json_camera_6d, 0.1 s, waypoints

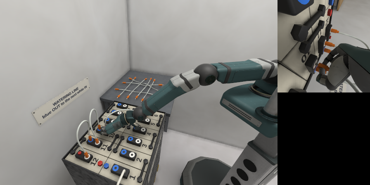R -198 202 754, -68 16 71, -61 41 -68, 2, tips 18 33 107, 19 56 108, 6 45 62. Base. Camera 1479, -1 -84 -54
{"arm": {"position": [-0.198, 0.202, 0.754], "rotation": [0.399, 0.898, 0.183, -0.612, 0.410, -0.677], "gripper": 0.002, "thumb": [0.018, 0.033, 0.107], "index": [0.019, 0.056, 0.108], "middle": [0.006, 0.045, 0.062]}, "base": [0.000, 0.000, 0.000]}

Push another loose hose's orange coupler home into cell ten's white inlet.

{"arm": {"position": [-0.198, 0.204, 0.755], "rotation": [0.458, 0.866, 0.200, -0.600, 0.467, -0.649], "gripper": 0.000, "thumb": [0.021, 0.058, 0.091], "index": [0.025, 0.032, 0.087], "middle": [0.006, 0.045, 0.061]}, "base": [-0.001, 0.000, 0.000]}
